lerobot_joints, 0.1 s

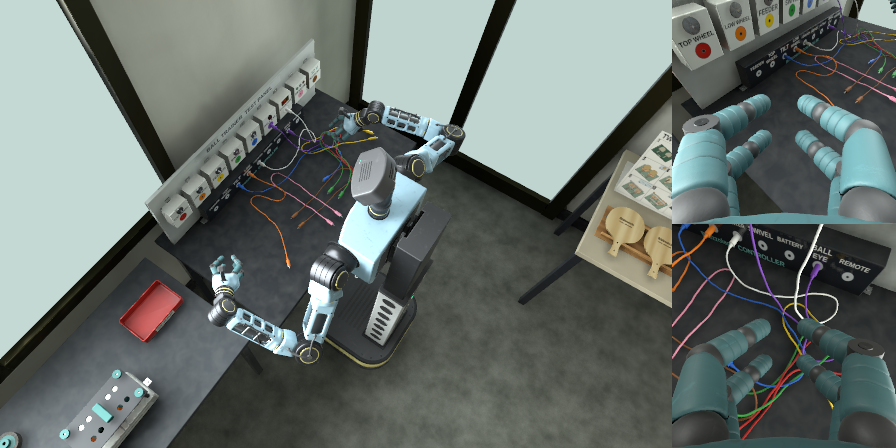R joints -45 67 42 126 81 -51 80, 460 -356 180, 64 31 -70, 44 -90 0, 22, tips 19 -19 131, 19 19 131, -19 20 131, -19 -19 131. L joints -19 38 48 119 104 -85 41, 402 358 255, 59 -69 -43, -76 -65 0, 22, tips 19 19 131, 19 -19 131, -19 -19 131, -19 19 131. Torso joints 664. Base. Camera -206 664 1731, 24 -39 -89, -82 -57 3
{"right_j1.pos": -44.8, "right_j2.pos": 66.7, "right_j3.pos": 42.5, "right_j4.pos": 125.5, "right_j5.pos": 80.8, "right_j6.pos": -50.5, "right_j7.pos": 80.2, "right_grip.pos": 20, "right_thumb_x.pos": 18.6, "right_thumb_y.pos": -19.0, "right_thumb_z.pos": 131.0, "right_index_x.pos": 18.6, "right_index_y.pos": 19.2, "right_index_z.pos": 131.3, "right_middle_x.pos": -18.6, "right_middle_y.pos": 19.6, "right_middle_z.pos": 130.5, "right_ring_x.pos": -18.6, "right_ring_y.pos": -19.4, "right_ring_z.pos": 131.0, "left_j1.pos": -18.8, "left_j2.pos": 38.3, "left_j3.pos": 48.2, "left_j4.pos": 119.1, "left_j5.pos": 104.4, "left_j6.pos": -84.8, "left_j7.pos": 41.1, "left_grip.pos": 20, "left_thumb_x.pos": 18.6, "left_thumb_y.pos": 19.0, "left_thumb_z.pos": 130.9, "left_index_x.pos": 18.6, "left_index_y.pos": -19.2, "left_index_z.pos": 130.9, "left_middle_x.pos": -18.6, "left_middle_y.pos": -19.4, "left_middle_z.pos": 131.1, "left_ring_x.pos": -18.6, "left_ring_y.pos": 19.0, "left_ring_z.pos": 131.1, "t1.pos": 664.1, "forward.pos": 0.0, "left.pos": 0.0, "turn_left.pos": 0.0}

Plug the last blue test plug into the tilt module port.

{"right_j1.pos": -44.0, "right_j2.pos": 65.5, "right_j3.pos": 39.0, "right_j4.pos": 121.7, "right_j5.pos": 93.7, "right_j6.pos": -50.5, "right_j7.pos": 58.6, "right_grip.pos": 20, "right_thumb_x.pos": 18.6, "right_thumb_y.pos": -18.6, "right_thumb_z.pos": 131.1, "right_index_x.pos": 18.6, "right_index_y.pos": 18.6, "right_index_z.pos": 131.4, "right_middle_x.pos": -18.6, "right_middle_y.pos": 19.5, "right_middle_z.pos": 130.6, "right_ring_x.pos": -18.6, "right_ring_y.pos": -19.7, "right_ring_z.pos": 131.4, "left_j1.pos": -18.8, "left_j2.pos": 38.3, "left_j3.pos": 48.3, "left_j4.pos": 119.1, "left_j5.pos": 104.4, "left_j6.pos": -84.8, "left_j7.pos": 41.1, "left_grip.pos": 20, "left_thumb_x.pos": 18.6, "left_thumb_y.pos": 19.5, "left_thumb_z.pos": 130.9, "left_index_x.pos": 18.6, "left_index_y.pos": -19.5, "left_index_z.pos": 131.0, "left_middle_x.pos": -18.6, "left_middle_y.pos": -19.3, "left_middle_z.pos": 131.1, "left_ring_x.pos": -18.6, "left_ring_y.pos": 19.5, "left_ring_z.pos": 131.2, "t1.pos": 664.0, "forward.pos": 0.0, "left.pos": 0.1, "turn_left.pos": 0.0}
